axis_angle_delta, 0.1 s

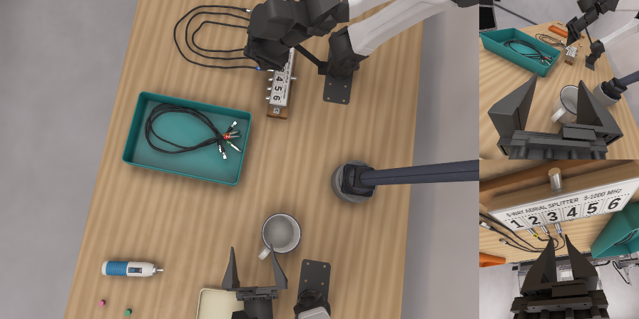R 256 -248 866, 52 1 -86, -1 100 1, 22. L 224 189 946, 22 -96 -17, -96 -24 14, 75. Camera 256 123 1628, 3 -16 -99, -99 -16 -1

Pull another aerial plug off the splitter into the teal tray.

right position: 0.0 0.0 -1.0; rotation: -0.33 0.95 0.00 0.8; gripper: 2.2
left position: 0.0 0.0 0.0; rotation: -0.14 0.33 0.93 0.1
